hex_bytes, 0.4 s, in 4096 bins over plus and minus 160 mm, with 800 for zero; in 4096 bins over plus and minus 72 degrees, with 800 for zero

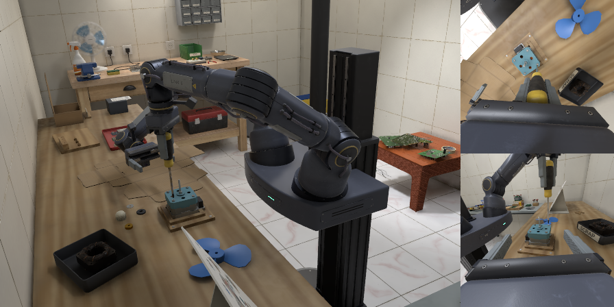R -273 509 1183, 62 7 -78, -78 0 -63, 110. L -200 406 1019, 0 100 0, -30 0 -96, 29. Base. Camera 640, -2 38 92, 100 5 0

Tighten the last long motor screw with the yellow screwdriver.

8008008008008008000008058198017FF80627CFFF800800800
